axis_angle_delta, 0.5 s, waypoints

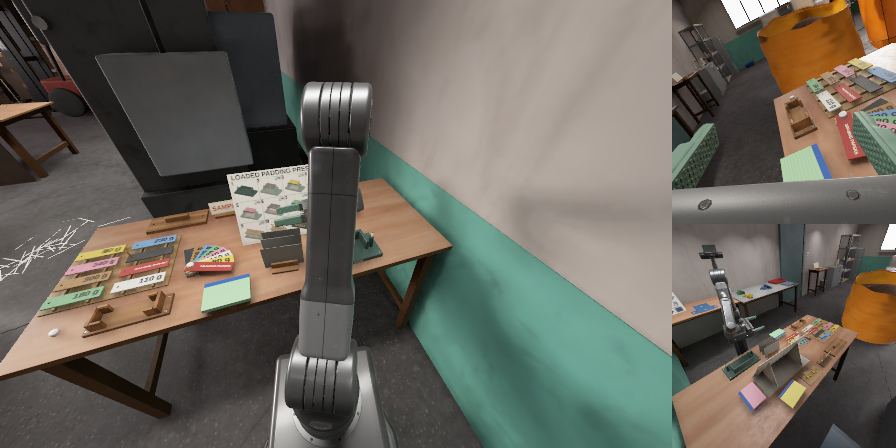R 464 107 276, -14 99 -7, 94 11 -33, 110. Base. Camera -84 -10 690, 76 -7 -64, -10 -100 0

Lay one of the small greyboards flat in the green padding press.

position: 0.0 0.0 0.0; rotation: -0.83 -0.56 0.07 0.1
base: -0.3 -7.2 0.0
